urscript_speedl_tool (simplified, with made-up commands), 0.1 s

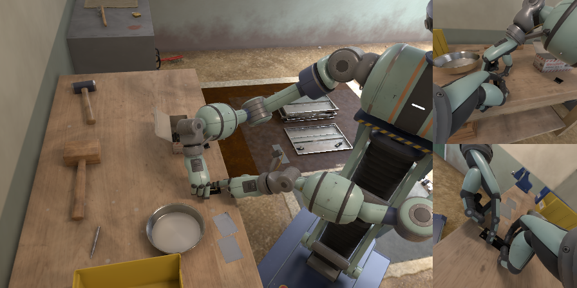R 5 839 666, 0 100 -2, 27 -2 -96, 1, tips 19 35 105, 20 56 107, 6 45 63, -10 43 56. L 108 832 697, -17 81 55, 96 2 27, 0, tips 33 -78 94, 30 -113 119, 5 -40 64, -10 -38 59. Camera 834, 4 68 73, 100 -6 0

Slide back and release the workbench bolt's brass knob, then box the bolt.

right: speedl(in_tool([0.000, 0.000, 0.000, 0.00, 0.00, 0.00]), a=5)
right: rq_move(255)
right: set_thumb([0.000, 0.000, 0.000])
right: set_index([0.000, 0.000, 0.000])
right: set_middle([0.000, 0.000, 0.000])
right: set_ring([0.000, 0.000, 0.000])
left: speedl(in_tool([0.006, -0.054, -0.011, 0.00, 0.00, 0.00]), a=5)
left: rq_move(255)
left: set_thumb([0.000, 0.000, 0.000])
left: set_index([0.000, 0.000, 0.000])
left: set_middle([0.000, 0.000, 0.000])
left: set_ring([0.000, 0.000, 0.000])
